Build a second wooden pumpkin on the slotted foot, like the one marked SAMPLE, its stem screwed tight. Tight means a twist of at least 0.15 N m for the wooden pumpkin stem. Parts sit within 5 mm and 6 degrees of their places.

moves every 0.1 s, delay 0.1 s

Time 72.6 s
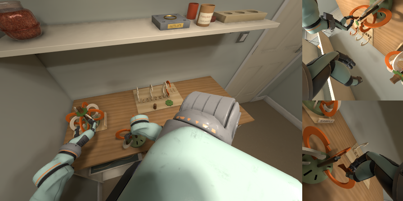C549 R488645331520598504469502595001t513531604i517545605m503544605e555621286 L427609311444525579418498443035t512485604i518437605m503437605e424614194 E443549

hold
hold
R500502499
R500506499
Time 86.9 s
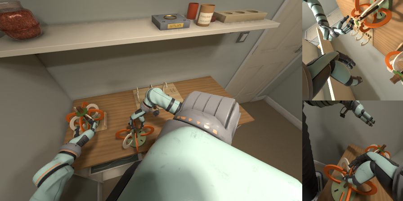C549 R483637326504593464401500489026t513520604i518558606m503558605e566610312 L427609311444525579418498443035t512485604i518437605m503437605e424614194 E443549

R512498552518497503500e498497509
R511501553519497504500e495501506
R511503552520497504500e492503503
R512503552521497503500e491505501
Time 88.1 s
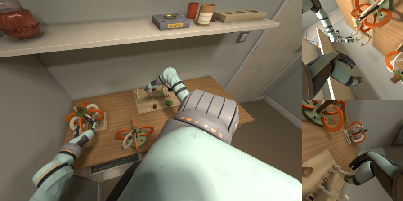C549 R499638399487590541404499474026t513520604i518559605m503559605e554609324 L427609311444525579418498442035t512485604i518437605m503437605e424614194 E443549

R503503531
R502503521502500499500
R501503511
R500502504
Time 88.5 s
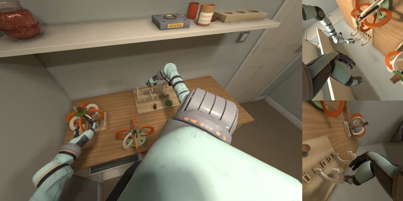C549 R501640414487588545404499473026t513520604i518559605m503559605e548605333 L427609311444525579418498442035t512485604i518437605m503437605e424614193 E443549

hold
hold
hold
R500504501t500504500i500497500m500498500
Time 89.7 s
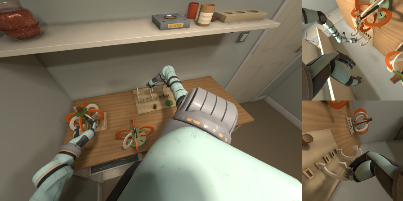C549 R500648418487588546404500473007t513529605i518548606m503550605e542603337 L427609311444525579418498443035t512485604i518437605m503437605e424614193 E443549

Rt500505500i500494500m500495500
Rt500500499i499499499m500495500
Rt500504499i499496499m501499500
Rt501508497i499494498m501499499
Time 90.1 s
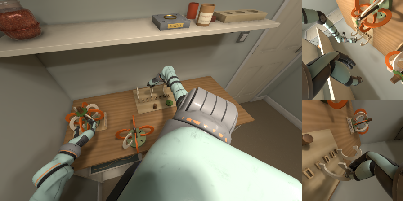C549 R500648418487588546404500473003t513529605i518545606m503545606e542604337 L427609311444525579418498442035t512485604i518437605m503437605e424614194 E443549

R500498499t501513496i499492497m501499498
R500495499t501513496i499491497m500497498
R500491499t501513496
R500487499
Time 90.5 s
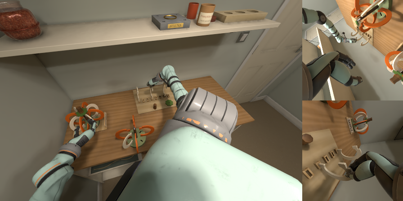C549 R500648418487588546404500473002t513531605i517545606m504546605e542603337 L427609311444525579418498443035t512485604i518437605m503437605e424614193 E443549

R500485499i500491496
R500486499
R500489499
R501493499
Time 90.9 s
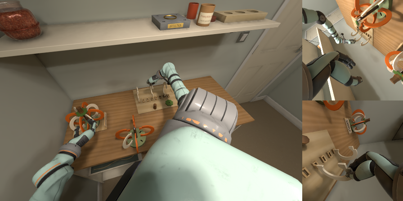C549 R500642419488588546404500473002t512531605i518545606m503546605e544603337 L427609311444525579418498443035t512485604i518437605m503437605e424614193 E443549

hold
R500498498
hold
R500497497
R497495491
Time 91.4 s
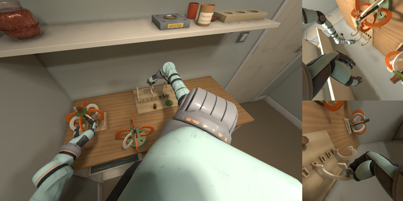C549 R500642418487588546404500473002t512531605i519545606m503546605e544602337 L427609311444525579418498443035t512485604i518437605m503437605e424614193 E443549

R494493482
R491490472501497501500
R487487462501495501500e511514479
R482484455501491501500e511512479
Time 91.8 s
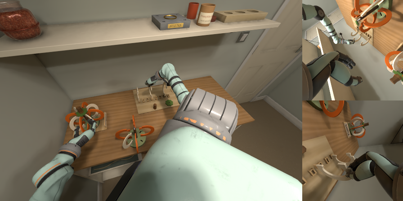C549 R497639409486588546404500471002t512531605i519545606m503546605e548606332 L427609311444525579418498443035t512485604i518437605m503437605e424614193 E443549

R478483452501487502500e511508482
R474485452500483503500e507506487
R469487453500480503500e502504493
R464489456500479504500e495503498
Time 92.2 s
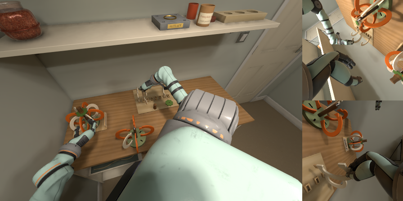C549 R486632389474586544412499452002t512531605i519544606m503546605e552610324 L427609311444525579418498443035t512485604i518437605m503437605e424614194 E443549

R460489460500479504500t503512496m500496498e489503503
R459487462500481503500e485502506
R460486463500485503500
R467489463500489503500
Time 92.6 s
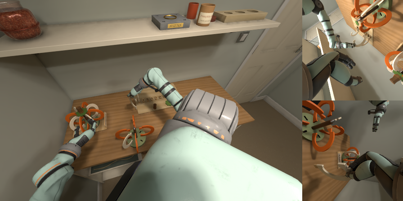C549 R468627371459584535430496429002t513531605i519545606m503546605e549612324 L427609311444525579418498442035t512485604i518437605m503437605e424614194 E443549

R477494461500491502500
R488504458500494501500e498511482
R498514456499496501500e504515470
R505520456499497501500e510514464
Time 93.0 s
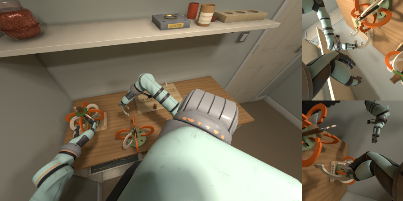C549 R460628354454583531438495422002t513531605i519545606m503546605e546615320 L427609311444525579418498443035t512485604i518437605m503437605e424614194 E443549

R510523459e512512460
R511522467500499500500e511509463
R509519475500499500500e508506470
R506515484
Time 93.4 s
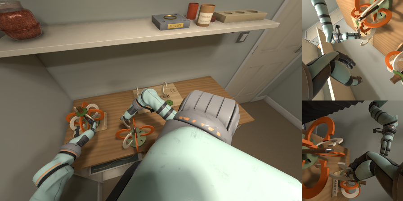C549 R464638338453583530440494420002t513531605i519545606m503546605e550620304 L427609311444525579418498443035t512485604i518437605m503437605e424614194 E443549

R503511491
R502505496
R501500498
hold
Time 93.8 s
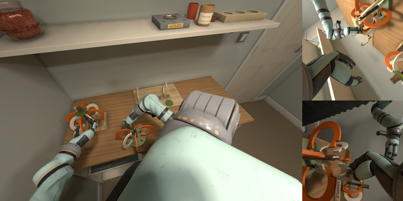C549 R465642334453583529440494420002t513531605i519545606m503546605e552621297 L427609311444525579418498443035t512485604i518437605m503437605e424614194 E443549

hold
R500500500501499499500
R499502500501498499500
R499502500501498499500
R500501500501499499500
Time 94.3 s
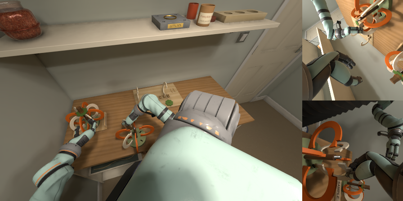C549 R465643335453583529441495419002t513531605i519545606m503546605e552621298 L427609311444525579418498443035t512485604i518437605m503437605e424614194 E443549

hold
hold
R500498499
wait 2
R500499499
hold
R500500499
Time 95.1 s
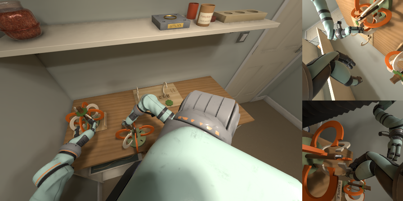C549 R465644335453584529442496419002t513531605i519545606m503546605e552621298 L427609311444525579418498443035t512485604i518437605m503437605e424614194 E443549

R500501499
R500501499
R500502499
hold
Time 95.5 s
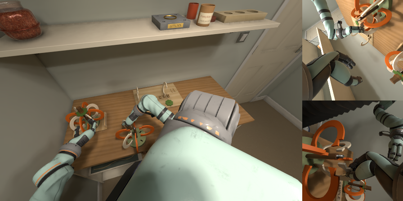C549 R465645335453584529442496419002t513531605i519545606m503546605e551621298 L427609311444525579418498443035t512485604i518437605m503437605e424614194 E443549

hold
hold
R501502499
R501505499
R500505499
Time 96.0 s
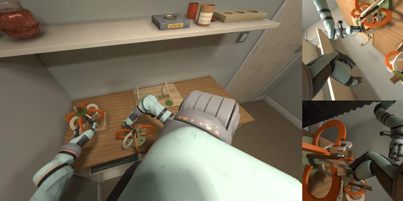C549 R465646335453584529442496419002t513531605i519545606m503546605e551621297 L427609311444525579418498443035t512485604i518437605m503437605e424614194 E443549

R500505499t501512496i499493498m501496498
hold
hold
Ri498492497
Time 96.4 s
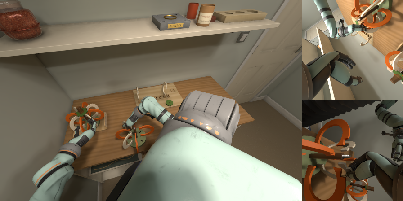C549 R465649335453584529442496419002t513531605i519545606m504546605e551622297 L427609311444525579418498443035t512485604i518437605m503437605e424614194 E443549

hold
Rt501509497i499494497m500497498
R500499499t500503499i500498499m500499499
Rt500499500i501501500m500501500
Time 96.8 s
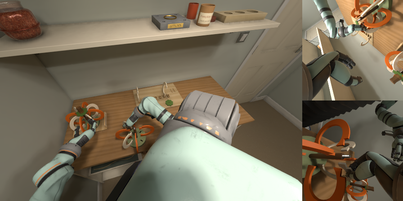C549 R465649335454584529442496419002t513531605i518545606m504546605e551622297 L427609311444525579418498443035t512485604i518437605m503437605e424614194 E443549

Rt500499500i501501500m500501500
R500498499t500498500i501502500m500502500
Rt500498500i500503500m500503500
R500496499t500494500i500507500m500506500
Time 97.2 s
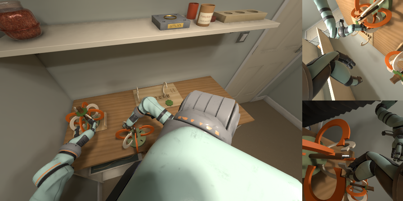C549 R465649335453584529442496419006t512529605i519547606m504548605e551622297 L427609311444525579418498443035t512485604i518437605m503437605e424614194 E443549

R501489498500501499500t500490499i499512499m500511500e500500500
R502482499500502499500t500492499m500508500
R501478506500503500500t500495500i499506500
R499476516500506500500
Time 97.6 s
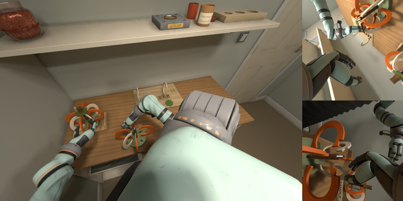C549 R465644335455584530440497420024t512521604i518558605m504557605e551621297 L427609311444525579418498443035t512485604i518437605m503437605e424614194 E443549

R501479529500509499500
R504485541500511498500e495495523
R506490550500514498500e491495522
R507494554499516498500e490495522
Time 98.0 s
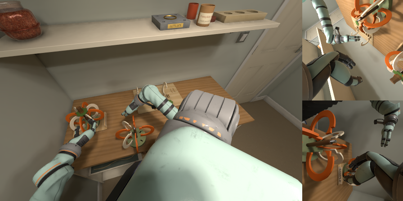C549 R466637348460585535431498428026t512520605i518558606m504558605e550619307 L427609311444525579418498443035t512485604i518437605m503437605e424614194 E443549

R507496556499517498500e488495522
R507497556500517498500e486494522
R507497556500516498500e485492524
R506497556500515498500e484490525
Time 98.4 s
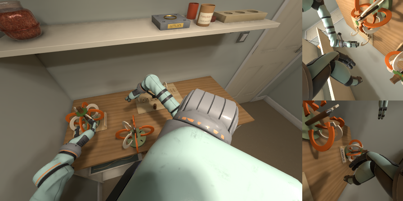C549 R470635376474587542414499449026t512520605i518558606m504558605e545617317 L427609311444525579418498442035t512485604i518437605m503437605e424614194 E443549

R506500553500514499500e483490524
R507503548500512499500e484489521
R507507538500510498500e486491516
R506510528500508499500e488494510
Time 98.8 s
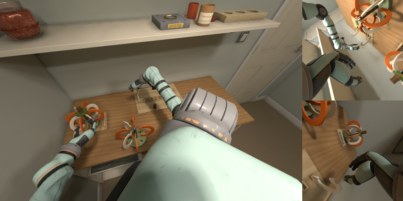C549 R472637399483588544406499466026t512520605i518558606m504558605e538611328 L427609311444525579418498442035t512485604i518437605m503437605e424614194 E443549

R504510518501505499500
R502507509501503499500
R501504503
hold
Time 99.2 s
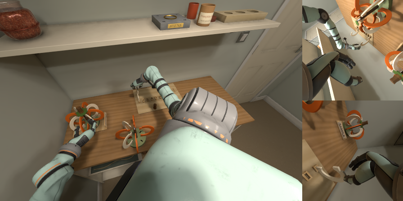C549 R474641407487588545404500473026t512520605i518558606m504558605e533609332 L427609311444525579418498442035t512485604i518437605m503437605e424614193 E443549

hold
hold
R500503501t500507500i500493500m500495500
R499508504501500500500
R498510505i500493500
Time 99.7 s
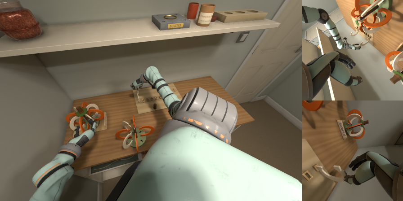C549 R474642408488588545404500473024t512521605i518557606m504557605e533609332 L427609311444525579418498442035t512485604i518437605m503437605e424614194 E443549

R499510504t500506500i500492499m500495500
R499508503t500505500i500493500m500495500
R499505502t500505500i500493500m500495500
Rt500506500i500494500m500495500
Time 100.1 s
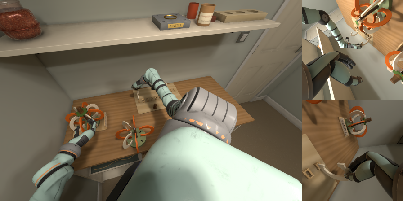C549 R473647410487588546404500473008t512528605i518548606m504551605e530608333 L427609311444525579418498442035t512485604i518437605m503437605e424614193 E443549

R501499499t500501500i500497499m499495500
Rm499495500
Rt500505499i500496499m500499500
Rt501511497i500495498m500500499
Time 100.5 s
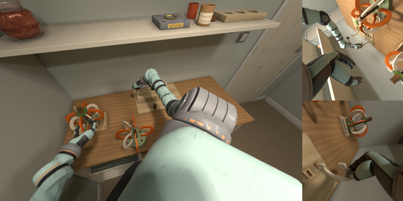C549 R473648411488588546404500473003t512529606i518544606m503545606e530608333 L427609311444525579418498443035t512485604i518437605m503437605e424614194 E443549

Rt502516495i499493497m501499498
Rt502516494i499490496m500497498
R500498499t501514495
R500495499i499489496
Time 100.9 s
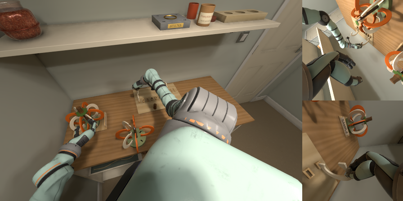C549 R473648411488588546404501473001t513532605i518545606m503546605e530608333 L427609311444525579418498443035t512485604i518437605m503437605e424614194 E443549

R500491499
R500487499
R501486498
R501486498
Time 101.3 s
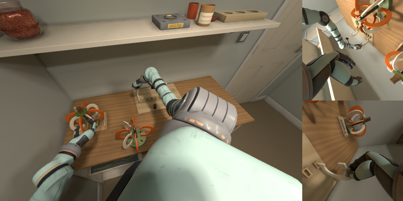C549 R473645411488588546404501473001t512531605i518545606m503546605e530608334 L427609311444525579418498443035t512485604i518437605m503437605e424614193 E443549

R500489499
R500493499
R500496499
hold
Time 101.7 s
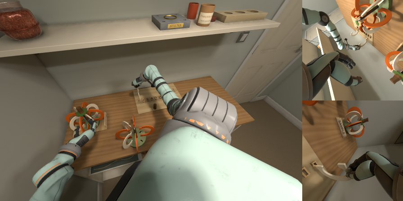C549 R473641411488588546404501473001t512531605i518544606m503546605e531607334 L427609311444525579418498443035t512485604i518437605m503437605e424614194 E443549

hold
R502497490500504501500
R503495479501508501500
R505493468501513501500e513521468
